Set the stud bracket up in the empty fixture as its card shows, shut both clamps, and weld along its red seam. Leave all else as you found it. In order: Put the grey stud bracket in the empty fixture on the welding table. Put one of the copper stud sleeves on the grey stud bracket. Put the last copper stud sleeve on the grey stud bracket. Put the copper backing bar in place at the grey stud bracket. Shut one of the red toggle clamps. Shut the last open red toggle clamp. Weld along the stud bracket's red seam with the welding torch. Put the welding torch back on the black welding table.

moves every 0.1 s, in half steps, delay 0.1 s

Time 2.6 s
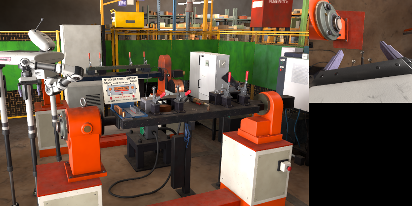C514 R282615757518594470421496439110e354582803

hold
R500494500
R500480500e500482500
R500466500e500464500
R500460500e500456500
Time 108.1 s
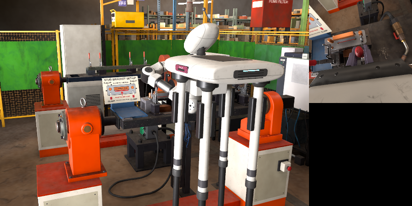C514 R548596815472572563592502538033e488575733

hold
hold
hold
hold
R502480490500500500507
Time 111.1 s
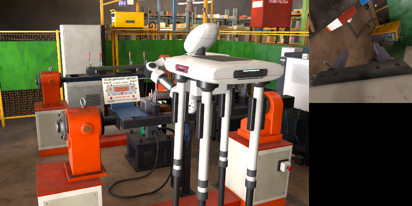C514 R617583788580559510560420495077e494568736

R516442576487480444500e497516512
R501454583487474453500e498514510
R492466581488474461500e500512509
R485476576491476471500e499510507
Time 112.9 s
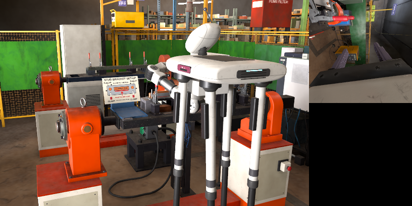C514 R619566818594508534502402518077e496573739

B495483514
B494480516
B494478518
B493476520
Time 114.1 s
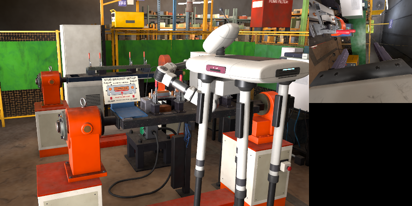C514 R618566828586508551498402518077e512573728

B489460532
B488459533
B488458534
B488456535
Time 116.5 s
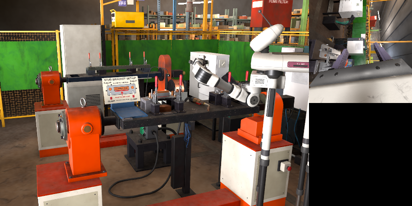C514 R603566859538508592488402513077e580573715

B491468526
B492469525
B492471523
B492473521
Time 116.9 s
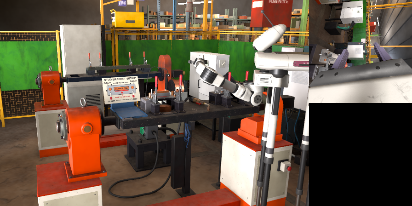C514 R600566861532508595487402513077e586573716

B493476520
B493478518
B494480516
B495482514
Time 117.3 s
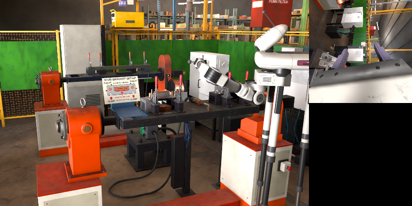C514 R598566863526508596486402512077e592573717

B496485512
B496487510
B497490508
B497492507
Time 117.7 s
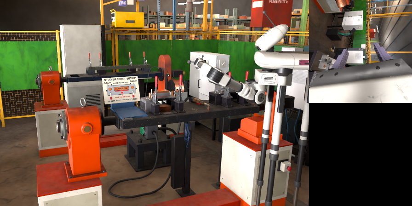C514 R596566865522508597486402511077e597573719

B498495505
B499497502
hold
hold
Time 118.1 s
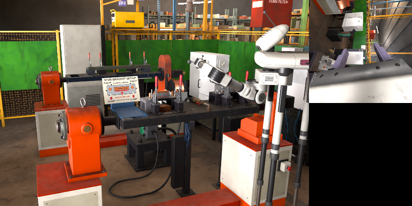C514 R596566865521508598485402511077e598573719

hold
hold
R500498500
R500490504504498498500
R501474511508496494500
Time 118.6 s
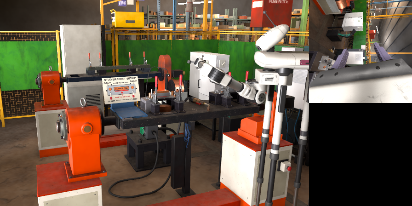C514 R596566865521508597485402511077e598573719

R500458518513494490500
R498440523517490483500
R497426526521488479500
R495416527523486474500
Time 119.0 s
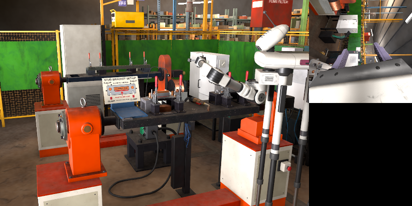C514 R595557869516498599477403501077e596574722

R490408525525482468500
R484406523524480462500e489500538
R482412519522478457500e487506544
R479424516517478452500e485510549
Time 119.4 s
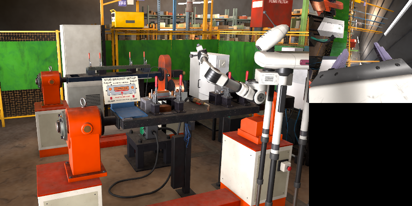C514 R593535874499476597453414478077e593574731

R476438515514478445500e485512553
R477456513508480441500e487512557
R485482511500482438500e490512558
R492508511491484438500e492510559
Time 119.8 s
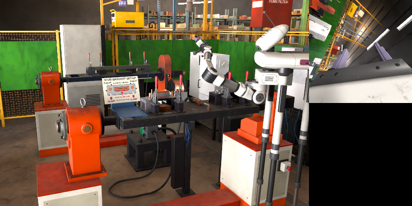C514 R588524877473475593427442463077e591577743

R498536510479486437500e494510558
R502572508468486436500e498506552
R501610502457486436500e500504542
R499640487446484437500
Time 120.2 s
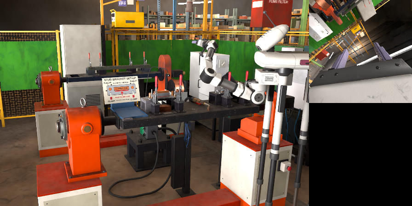C514 R588532879460503591412471462077e590578752

R500656471439484440500
R507654455434484445500e506490513
R516640440435486451500e506486508
R524616429438488456500e505488506
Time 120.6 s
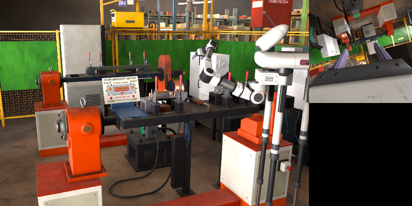C514 R588564874464557573409495459077e590578756

R528592427443490463500e506490508
R529570429450494468500e505492506
R529552435456496472500e503494507
R525536444463498478500e503494505
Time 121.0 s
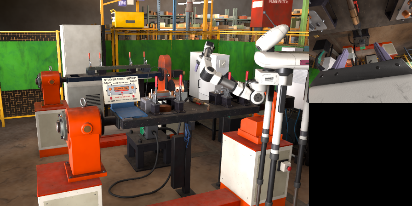C514 R594585859481590540412502453077e591576757

R519524456472498482500
R514514469479498488500
R509508482488500493500
hold
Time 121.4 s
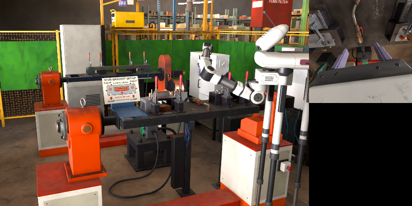C514 R598591849493598519413504451077e591576758

R499500498
hold
hold
R498520510497500499500
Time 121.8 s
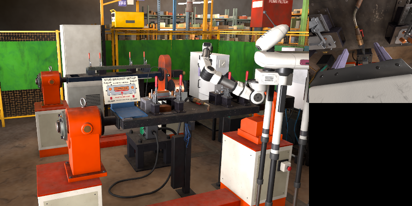C514 R599591848495598517413504451077e591576759

R494542520492500497500
R491564533489500494500e496522535
R490578540488500493500e496530544
R486586542485500492500e497536550
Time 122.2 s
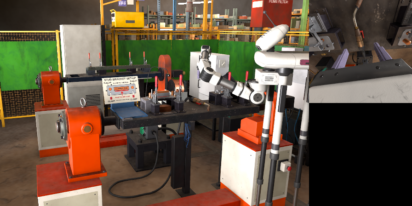C514 R598599852497599512413503451077e591579763

R486588542485500492505e499538555
R487588544485500492500e503540554
R489588543486500493500e509526553
R488584541486500493500e514516549
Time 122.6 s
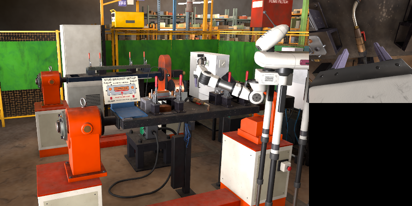C514 R594621863505600499413504450078e591588778

R489574538488500493497e515522550
R492558530491500495500e511526543
R494542520494500496500e508524532
R495520509e504510514
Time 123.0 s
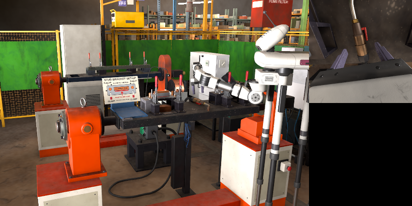C514 R592636870510599490413503450082e594593788

Re501500502
hold
hold
hold
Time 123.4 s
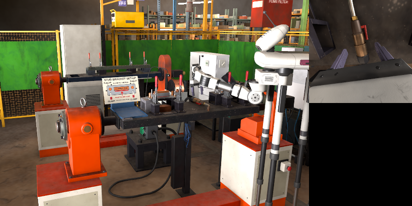C514 R592637871510599490414504450079e594593788

hold
hold
R504512498494500496500
R506524495486500493500
R506534495482502489500e514510531
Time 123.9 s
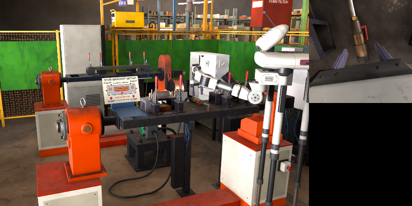C514 R592638871511599488414504450079e594594789

R506536493479502488500e519506535
R507534490480502490500e519504535
R507534490480500490500e520506533
R506532493482500489500e522506532
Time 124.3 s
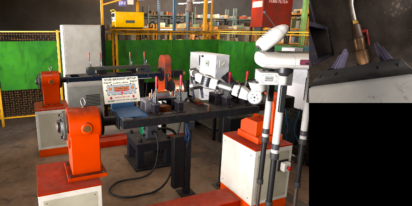C514 R594646869519595473413503451079e598596796

R505528496484502490500e522508532
R503522496488502493500e517512527
R503520496489500496500
R502520495489500496500
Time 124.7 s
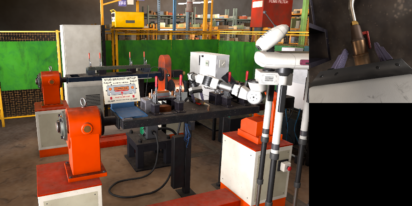C514 R595652868526589462413504451079e602598802

R505520496491500495500
R503518496491500495500
R501516497492500497500
R501510497495500498500
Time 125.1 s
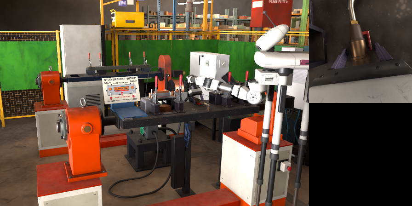C514 R595656867529585456413504450079e604602806

R501508497499500498500
R501508497501500497460
R501508497501500497460
R502508499501500497460
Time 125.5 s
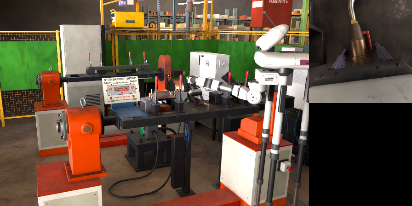C514 R595656867529584454413503451079e605603808

R504508500501500497460
R508508503501500497460e500498500
R505508502501498497490
R504508500501498497490
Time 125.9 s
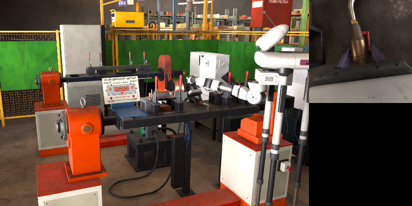C514 R595656867528584454413502451054e605602808

R504508500501500497490
hold
hold
hold
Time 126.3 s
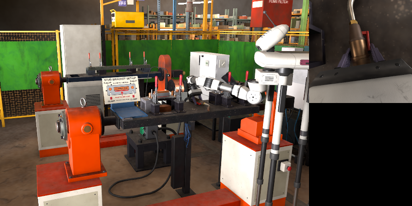C514 R595656867528584453413502451054e606602808

hold
hold
R507498488e486484480
R514490474e476466467
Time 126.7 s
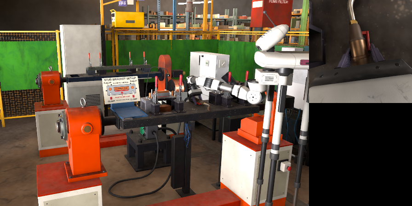C514 R595656867528584453413502451054e606602808

R514482460498504496500e474462455
R513478452496506497500
R512480450495510498500
R513484448494512496500
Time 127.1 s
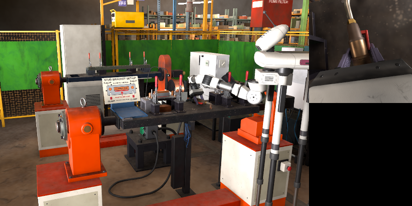C514 R598654860528583452412503453053e601596800

R514482445492512497500
R515480442492512497500e485474463
R516482440492510497490e487472462
R516480440492510497490
